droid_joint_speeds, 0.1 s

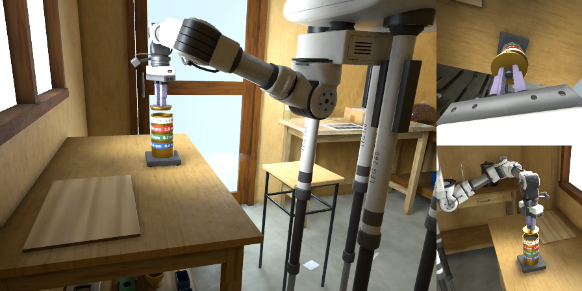R joints -7 111 83 97 -112 -94 -114, 597 -353 220, 0 1 -100, 38 -92 -1, 17. Torso joints 613. Base. Camera 792 731 370, -34 -90 -27, -94 35 3

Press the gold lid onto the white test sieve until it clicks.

[0.04, 0.00, 0.00, -0.01, 0.00, 0.00, -0.02, 1.00, 0.001, 0.000, 0.000, 0.00]
